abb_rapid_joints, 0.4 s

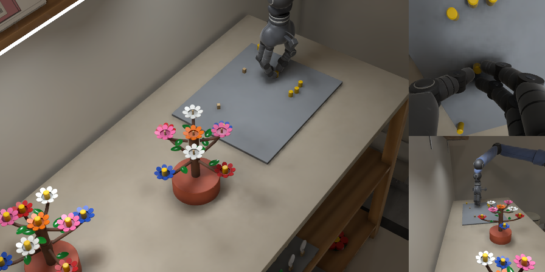R joints 117 55 -129 105 -70 10 87, 729 -439 37, 1 2 -100, 64 77 2, 4, tips 0 -15 177, 15 15 178, -15 8 178. Torso joints 551. Base. Camera 306 1153 1390, 27 -65 -71, -93 -36 -3
MoveAbsJ [116.7,55.0,-128.6,105.1,-69.6,10.2,86.8], vmax, fine, tool0;
g_MoveTo 3.7;
Set_thumb [0.0,-14.9,176.6];
Set_index [15.2,14.6,178.1];
Set_middle [-15.2,8.0,177.8];
Set_torso [550.8];
Set_base [0.0,0.0,0.0];

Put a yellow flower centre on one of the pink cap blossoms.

MoveAbsJ [117.3,55.1,-128.2,105.3,-70.3,10.6,86.8], vmax, fine, tool0;
g_MoveTo 0.6;
Set_thumb [0.0,-12.1,175.1];
Set_index [15.2,10.7,177.3];
Set_middle [-15.2,7.9,177.3];
